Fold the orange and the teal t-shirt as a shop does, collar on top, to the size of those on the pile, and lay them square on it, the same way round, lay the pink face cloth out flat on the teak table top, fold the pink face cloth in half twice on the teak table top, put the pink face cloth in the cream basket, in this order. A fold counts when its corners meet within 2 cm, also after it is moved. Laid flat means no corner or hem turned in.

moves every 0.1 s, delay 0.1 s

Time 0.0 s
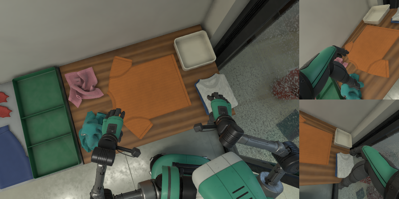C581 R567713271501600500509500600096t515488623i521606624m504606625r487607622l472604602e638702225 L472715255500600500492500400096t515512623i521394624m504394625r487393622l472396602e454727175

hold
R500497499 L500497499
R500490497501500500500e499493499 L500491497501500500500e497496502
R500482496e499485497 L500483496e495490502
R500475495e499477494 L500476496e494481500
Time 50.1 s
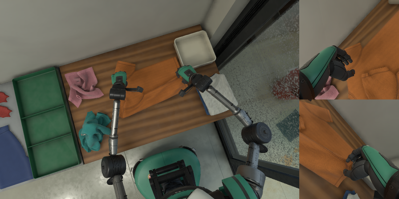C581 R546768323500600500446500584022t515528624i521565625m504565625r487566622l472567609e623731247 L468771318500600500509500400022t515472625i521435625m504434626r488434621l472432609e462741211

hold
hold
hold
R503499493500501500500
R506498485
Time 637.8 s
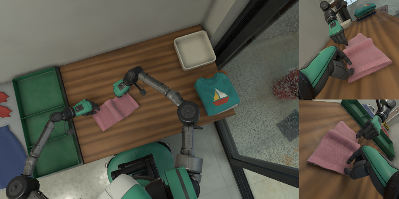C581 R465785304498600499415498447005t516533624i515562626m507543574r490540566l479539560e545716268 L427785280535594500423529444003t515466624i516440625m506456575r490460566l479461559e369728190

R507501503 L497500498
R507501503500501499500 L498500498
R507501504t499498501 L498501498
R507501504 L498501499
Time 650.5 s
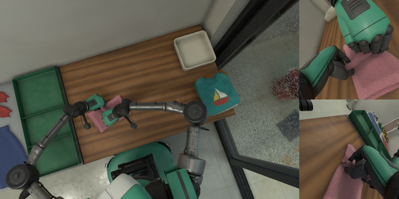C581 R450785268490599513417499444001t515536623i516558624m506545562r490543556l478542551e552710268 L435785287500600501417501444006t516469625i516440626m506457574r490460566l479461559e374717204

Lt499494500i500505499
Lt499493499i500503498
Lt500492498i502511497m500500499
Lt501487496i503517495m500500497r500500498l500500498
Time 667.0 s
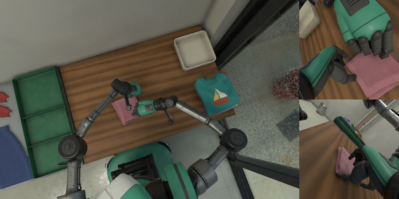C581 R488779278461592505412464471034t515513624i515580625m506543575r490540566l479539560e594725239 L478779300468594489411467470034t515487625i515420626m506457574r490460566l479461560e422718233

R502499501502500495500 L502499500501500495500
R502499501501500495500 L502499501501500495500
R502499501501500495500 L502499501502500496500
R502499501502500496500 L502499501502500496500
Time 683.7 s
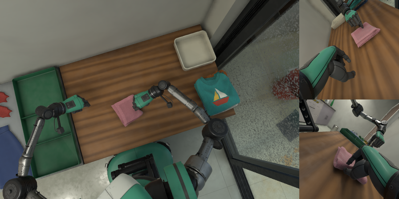C581 R485782283462590477423455455002t516532625i516553625m507543564r491541557l478541552e578735250 L415767282508600504412509452018t515476625i515430626m506457575r490459566l479461560e368724191

R497486499501500498500m500501499r499501499
R497485499502500498500r500502499
R496483497502500497500
R494480496503501495500
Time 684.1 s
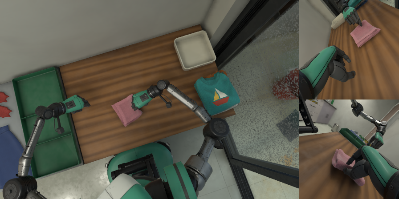C581 R484777283464591479421458454002t516532625i516553625m507545563r490542556l478542551e579733251 L415767282508600504412509452018t515476625i515430626m506457575r490459566l479461560e368724191

R491478494504501494500
R488477492504502493500
R486477491504502493500
R485477492504501493500
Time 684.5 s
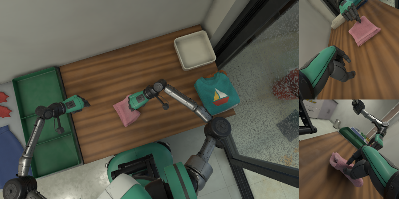C581 R481769281471594484418467454002t516532625i516553625m507545563r490543556l478542551e579729252 L415767282508600504412509452018t515476625i515430626m506457575r490459566l479461560e368724191

R485478493504501494500
R484480494503502494500
R484482494503502494500e490488510
R484483494503502494500
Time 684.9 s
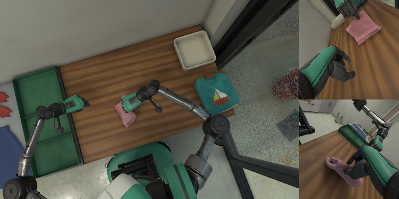C581 R475761278480597489414477454002t517532625i516553625m507545563r490543556l478542551e576726256 L415767282508600504412509452018t515476625i515430626m506457575r490459566l479461560e368724191

R484485494503502495500
R485487495503502495500
R486488495502501496500
R487489496502501496500
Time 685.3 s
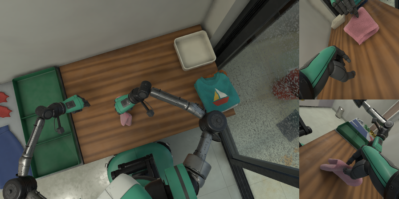C581 R469755276487599494411486456002t517532625i516553625m507545563r490543556l478542551e571722260 L415767282508600504412509452018t515476625i515430626m506457575r490459566l479461560e368724191

R488491496502501497500
R489492497502501497500
R492495497502501498500
hold
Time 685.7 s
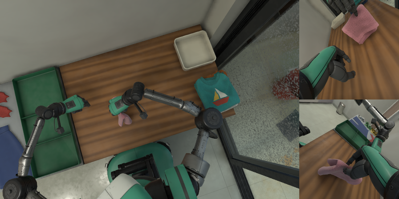C581 R464751274492600496410491457002t517532625i516553625m507545563r490543556l478542551e566720262 L415767282508600504412509452018t515476625i515430626m506457575r490459566l479461560e368724191

hold
hold
hold
hold
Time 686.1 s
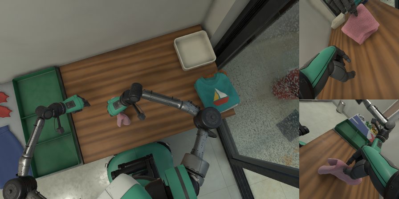C581 R463751274493600497410492457002t517532625i516553625m507545563r490543556l478542551e565719263 L415767282508600504412509452018t515476625i515430626m506457575r490459566l479461560e368724191

hold
hold
hold
hold
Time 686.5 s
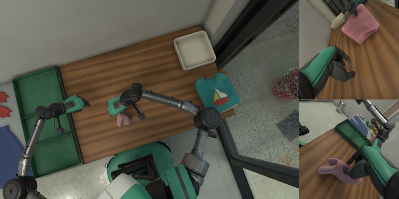C581 R463751274493600497410492457002t517532625i516553625m507545563r490543556l478542551e565719263 L415767282508600504412509452018t515476625i515430626m506457575r490459566l479461560e368724191

hold
hold
hold
hold
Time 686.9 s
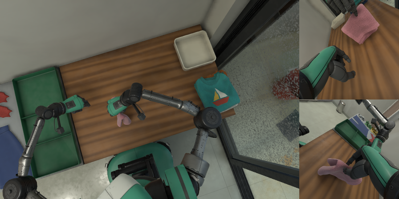C581 R463751274493600497410492457002t517532625i516553625m507545563r490543556l478542551e565719263 L415767282508600504412509452018t515476625i515430626m506457575r490459566l479461560e368724191

hold
hold
R501499500498500502500
R501500501497501505500
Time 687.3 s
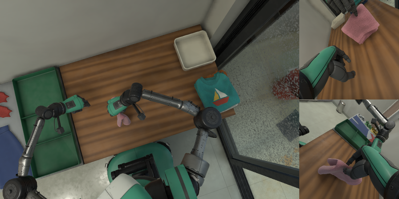C581 R463751274493600497410492457002t517532625i516553625m507545563r490543556l478542551e565719263 L415767282508600504412509452018t515476625i515430626m506457575r490459566l479461560e368724191

R502501502496501508500
R502501501496501510500
R503501501495501511500
R504502501494501512500
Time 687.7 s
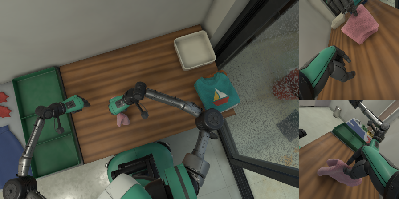C581 R463751274483598493411482459002t517532625i516553625m507545563r490543556l478542551e569722261 L415767282508600504412509452018t515476625i515430626m506457575r490459566l479461560e368724191

R505503502494502513500
R505504503494502514500
R506505503494502513500e514510488
R507506503495501512500
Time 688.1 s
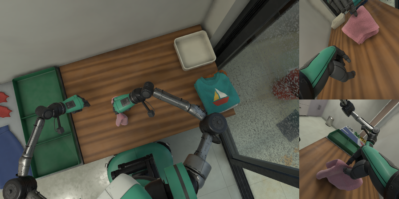C581 R465752275466593486415463463002t517532625i516553625m507545563r490543556l478542551e574727256 L415767282508600504412509452018t515476625i515430626m506457575r490459566l479461560e368724191

R510508504495502512500
R511511504495502512500
R514512505495502512500
R514511506496502510500
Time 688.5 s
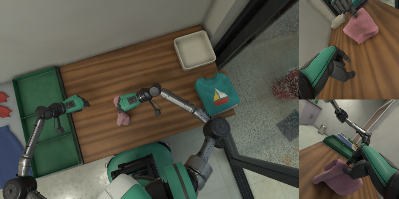C581 R468755276451585480422447468001t517533624i516553625m507545563r490543556l478542551e579731251 L415767282508600504412509452018t515476625i515430626m506457575r490459566l479461560e368724191

R516510506497502506500
R516509506
R517508507500502501500
R518509508500502499500
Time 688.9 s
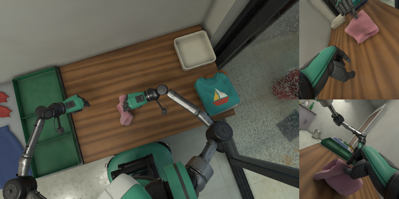C581 R473759279442579478426438472001t517533624i516553625m507545563r490543556l478542551e583734247 L415767282508600504412509452018t515476625i515430626m506457575r490459566l479461560e368724191

R518510507501502497500
R517510507502501494500
R517511507503501492500
R516512507503501491500e505490500
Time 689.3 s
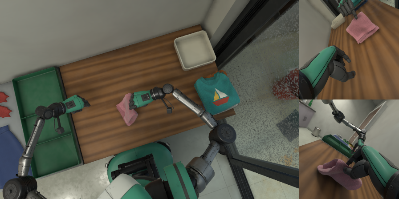C581 R481763282444581481424441474001t517533624i516553625m507545563r490543556l478542551e586733245 L415767282508600504412509452018t515476625i515430626m506457575r490459566l479461560e368724191

R515513506503501491500
R514513505503501491500
R513514503503501491500
R512513503503501491500
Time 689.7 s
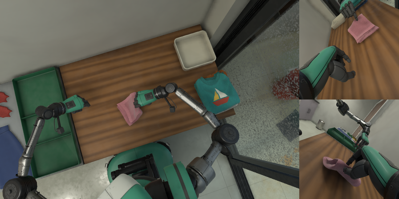C581 R487768285454588485417452473001t517533624i516553625m507545563r490543556l478542551e588730244 L415767282508600504412509452018t515476625i515430626m506457575r490459566l479461560e368724191

R510513503503501491500
R509513503503500492500
R509512503502500494500
R509510503501500495500
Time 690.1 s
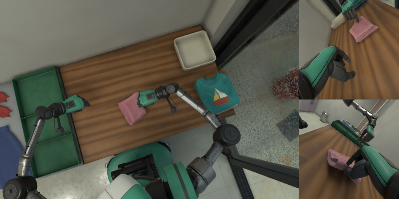C581 R492774286465593489411463472002t517532625i516553625m507545563r490543556l478542551e588729244 L415767282508600504412509452018t515476625i515430626m506457575r490459566l479461560e368724191

R508509502501500496500
R507509502501500497500
R506508501501500497500
R505507501
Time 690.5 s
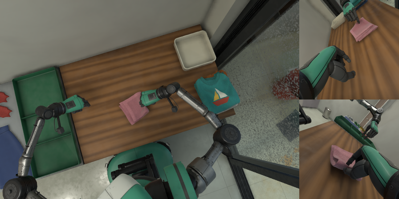C581 R495778287470595490409469472002t517532625i516553625m507545563r490543556l478542551e589729244 L415767282508600504412509452018t515476625i515430626m506457575r490459566l479461560e368724191

R504506501501500498500
R504506501501500498500
hold
hold
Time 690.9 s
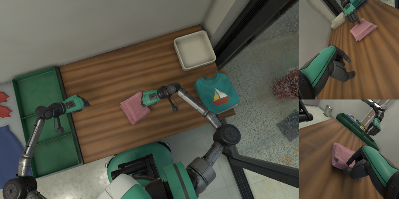C581 R497781288473596491409472471002t517532625i516553625m507545563r490543556l478542551e589729244 L415767282508600504412509452018t515476625i515430626m506457575r490459566l479461560e368724191

hold
R500499500500500501500 L508500501t500501500i500499500
R501500501499500502500 L516500502t500506500i500494500
R501500501499500503500 L523501503
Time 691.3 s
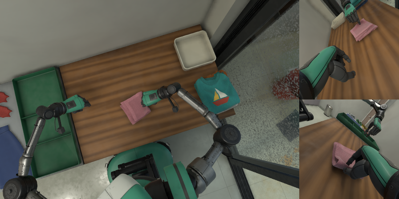C581 R497781288473596492409471471002t517532625i516553625m507545563r490543556l478542551e589729244 L417767283508600504412509452019t515477625i515429626m506457575r490459566l479461560e368724191

R501500500499500504500 L525501504e504499510
R501500500499500505500 L528502504
R502500500498501505500 L530502505
R501499500498500506500 L533503505500499501500
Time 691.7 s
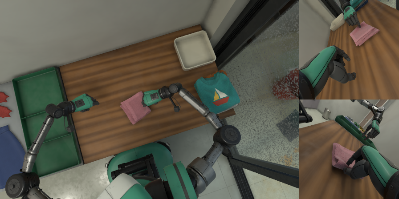C581 R497782288467594490411466472002t517532625i516553625m507545563r490543556l478542551e589730243 L428768284508600504412508452027t515482625i515424626m506457575r490459566l479461560e370724195

R501500500498500506500 L534504506
R501501500498500506500 L534504505
R502501500498500506500 L534505506500500500500
R502500500498500506500e500501499 L533505505e513500517
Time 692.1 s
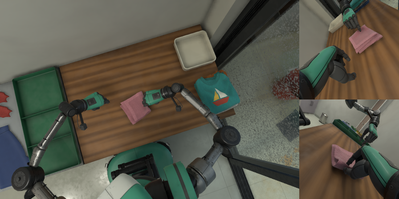C581 R498782288460591487413458473001t517532625i516553625m507545563r490543556l478542551e589731242 L441770287506600504413507452027t515482625i515424626m506457575r490459566l479461560e374726201

R501499500498500506500 L532505505
R501500500498500505500 L530505505500500500500
R501501500499500504500 L528507505
R500500500499500503500 L526507505
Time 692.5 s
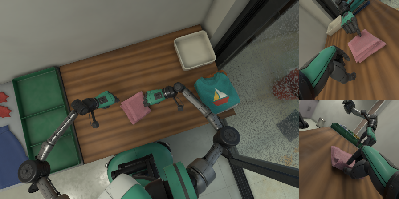C581 R498782288453587485417450474001t517533624i516553625m507545563r490543556l478542551e589732241 L454772289506600503413507452027t515482625i515424626m506457575r490459566l479461560e380726208

R500499500499500503500 L525507505500499501500
R500499500499500503500 L522507504
R501500500499500503500 L520507503
R501500499499500503500 L517506503
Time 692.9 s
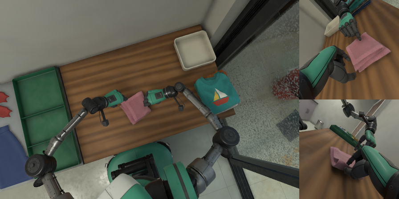C581 R498781289449585484419447475001t517533624i516553625m507545563r490543556l478542551e589733241 L463775291505600503413506451027t515482625i515424626m506457575r490459566l479461560e386728213

L515505503
R500500500500500502500 L512505502
L510504501
R500499500 L505503501
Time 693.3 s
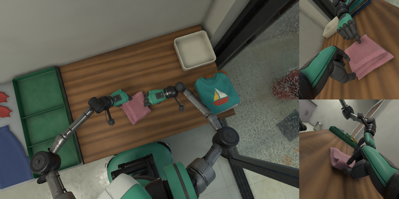C581 R498781288447583484421444475001t517533624i516553625m507545563r490543556l478542551e589734241 L469778292505600503413506451027t515482625i515424626m506457575r490459566l479461560e390729216

Le501497502
hold
hold
hold
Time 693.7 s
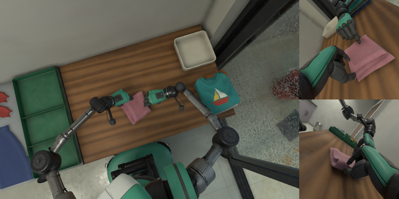C581 R498781288447583484421444475001t517533624i516553625m507545563r490543556l478542551e589734241 L470778292505600503413506451027t515482625i515424626m506457575r490459566l479461560e391729217

R500500500 L500501500
L501503500
L501505500
L501506500
L500507500
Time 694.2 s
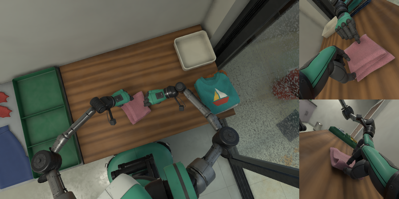C581 R498781288447583484421444475001t517533624i516553625m507545563r490543556l478542551e589734241 L470780292505600503413506451027t515482625i515424626m506457575r490459566l479461560e391729217

L501507499
L501507499
L501505500
L500503500
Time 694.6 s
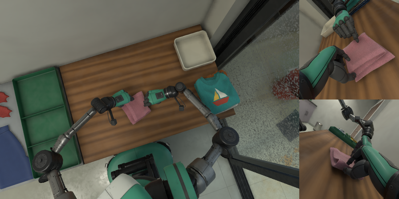C581 R498781288447583484421444475001t517533624i516553625m507545563r490543556l478542551e589734241 L471783292505600503413506451027t515482625i515424626m506457575r490459566l479461560e391731217

hold
hold
hold
L501500501500500499500t500493500i500506500
L502500501
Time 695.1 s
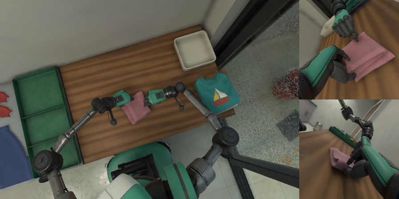C581 R498781288447583484421444475001t517533624i516553625m507545563r490543556l478542551e589734241 L471783292505600503413506451027t515482625i515424626m506457575r490459566l479461560e392731217

L503499501t500493500i500507500
L503499502501500499500t500498499i500503499
L503499502t501493498i501509498m500500498r500500499l500500499
L503500501501500499500t501488497i501513497m500500497r500500497l500500497
